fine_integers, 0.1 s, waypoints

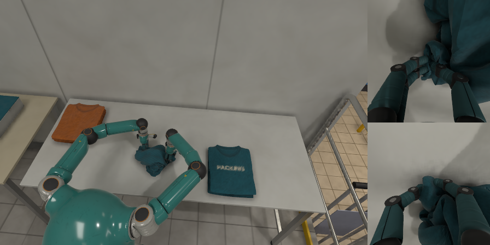R 585 -186 23, -1 -1 -100, -97 26 0, 28, tips 0 -16 145, 12 17 146, -12 41 147. L 604 10 25, 0 0 -100, -95 -30 0, 3, tips 0 11 146, 12 -9 148, -12 -9 147. Base. Camera -233 -464 1332, 65 17 -74, 29 -96 4
58533,-18568,2337,19083,-24852,35,2831,0,-1633,14530,1152,1692,14638,-1151,4123,14683,60358,996,2536,25301,-18543,-2,284,0,1112,14637,1151,-901,14753,-1152,-862,14749,0,0,0

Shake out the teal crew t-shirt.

58589,-18601,2192,19083,-24861,113,2279,0,-1233,14530,1152,1292,14638,-1151,4081,14722,60421,1022,2357,25413,-18424,5,0,0,981,14539,1152,-201,14653,-1152,-162,14649,0,0,0
